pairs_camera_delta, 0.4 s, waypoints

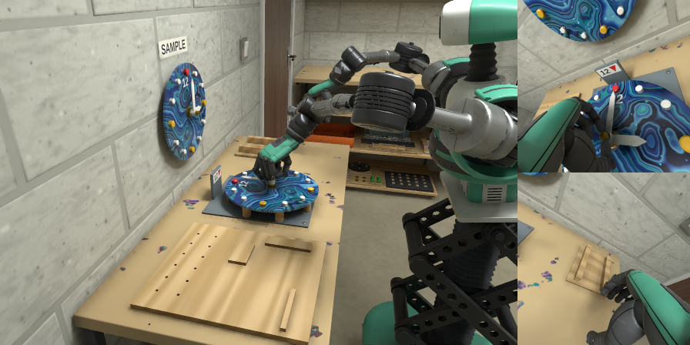R 197 -187 1295, 1 91 42, -87 -20 46, 60, tips 15 9 124, 21 84 126, 4 85 125, -12 85 121, -28 87 109. L 36 23 1058, 0 91 41, 96 -12 26, 8, tips 18 -30 106, 18 -62 108, 6 -44 63, -10 -42 56, -22 -42 51. Base. Camera 528, 0 -91 -42

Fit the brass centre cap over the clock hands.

R: position x=+0 y=+0 z=+0 grip=-1 thumb thumb_x=+0 thumb_y=+0 thumb_z=+0 index index_x=+0 index_y=+0 index_z=+0 middle middle_x=+0 middle_y=+0 middle_z=+0 ring ring_x=+0 ring_y=+0 ring_z=+0 little little_x=+1 little_y=+0 little_z=+0 | L: position x=+1 y=-6 z=-3 rotation rx=+0.0 ry=-0.2 rz=+0.4 grip=+1 thumb thumb_x=+0 thumb_y=+0 thumb_z=+0 index index_x=-1 index_y=-2 index_z=+0 middle middle_x=+0 middle_y=+1 middle_z=+11 ring ring_x=+0 ring_y=+2 ring_z=+6 little little_x=+0 little_y=+1 little_z=+7 | base forward=+0 left=+0 turn_left=+0.0
